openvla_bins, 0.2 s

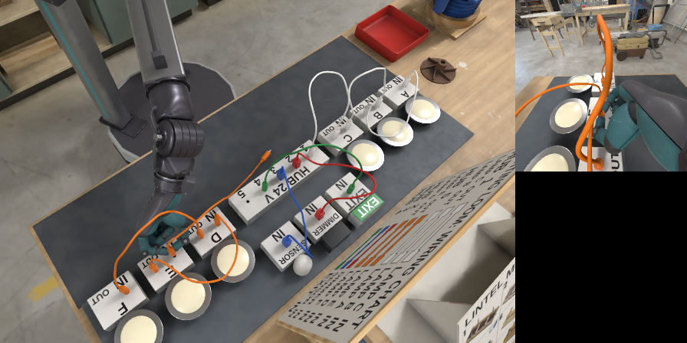R -165 161 714, 36 83 42, -90 43 -9, 0, tips 18 38 104, 19 59 103, 7 32 71, -8 29 67, -17 29 62. Base. Camera 769, 1 -49 -87

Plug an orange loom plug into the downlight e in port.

128 129 130 128 128 128 0 128 128 128 128 128 128 128 128 128 128 128 128 128 128 128 128 128 128
